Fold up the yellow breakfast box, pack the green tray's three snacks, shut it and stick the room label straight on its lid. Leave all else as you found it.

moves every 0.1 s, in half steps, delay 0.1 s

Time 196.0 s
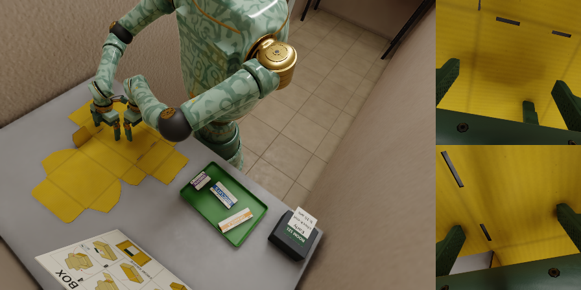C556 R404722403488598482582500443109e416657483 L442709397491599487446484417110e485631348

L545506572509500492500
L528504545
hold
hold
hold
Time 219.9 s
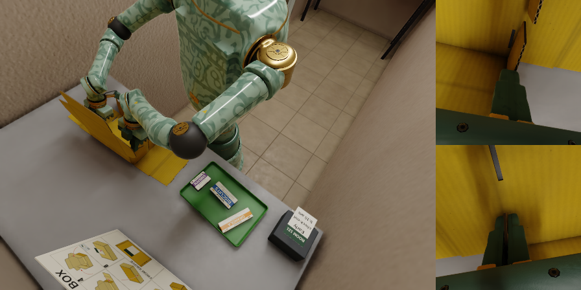C556 R397722409489598483583500445002e414654487 L441703371486597480583501444000e495624332

hold
hold
R500502500500500500505
R500514500
R502524501 L509498502502500497500
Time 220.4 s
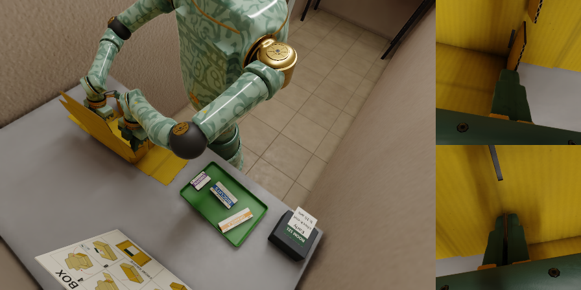C556 R397722409489598483583500445002e414654487 L441703371486597480583501444000e495624332

L535482507513500490500
L565470508521500486500
L592484503523500487500
R502524501 L605508496520500490540
L606528485519500495540
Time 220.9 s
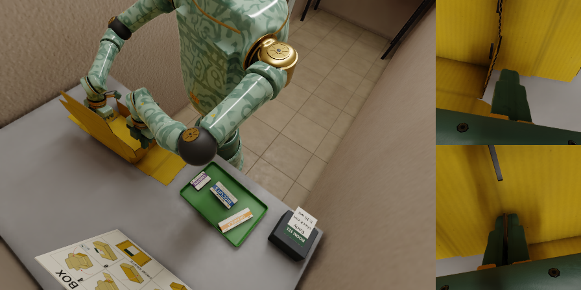C556 R397722409489598482583500445002e414655487 L454699373493599492583501444000e502621324

L593532476518500499540
L555522482512500501540
L518508494504500501540
L497502500501500498530
hold
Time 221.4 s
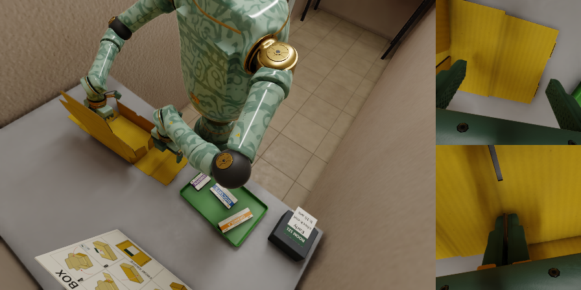C556 R397722409489598482583500445002e414655487 L473704369493600504583508444095e520626315

L498500499
L497506495
L496536479
L496564466
L494572465
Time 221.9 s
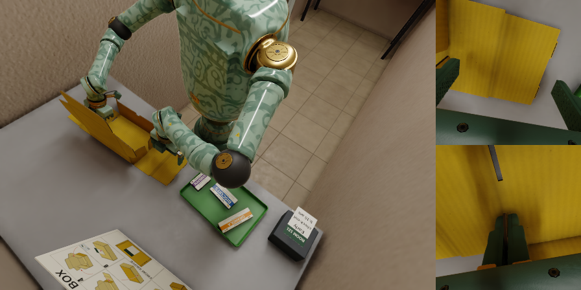C556 R397722409489598482583500445002e414655487 L472707368494600504583507444110e521628315

L494564472
L494548485
L494530495
L488514503
L481506508
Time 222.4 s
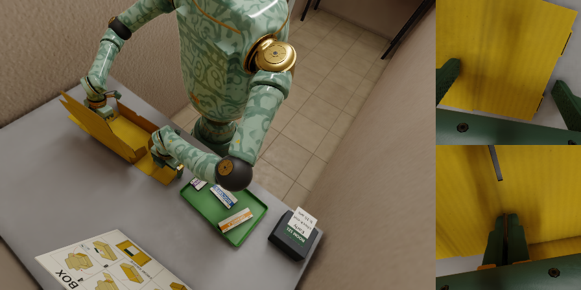C556 R397722409489598482583500445002e414655487 L472721363494600504583507444110e523635317

R502524501 L474506513
L474504513
hold
L484502508
L484496508
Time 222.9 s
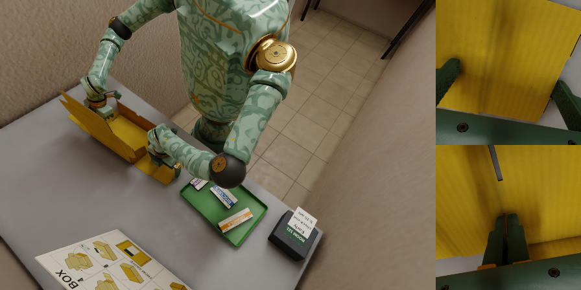C556 R397722409489598482583500445002e414655487 L470722364497600503583504444110e519636319

L484486508
L479464511
L474446517
L461438527
L456442529
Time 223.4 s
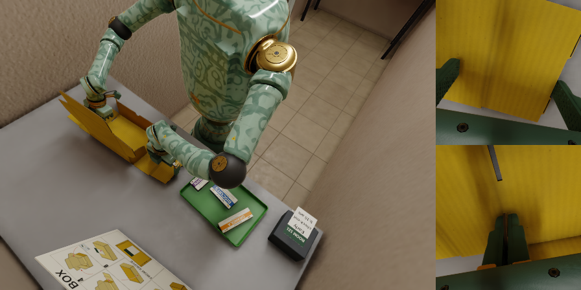C556 R396722409488598483583500444002e414655488 L468716364496600503583504444110e518633318

L476460514
L510486490505500507500
L527518478507500511500
L529544479509500515500
L526558483509500515500
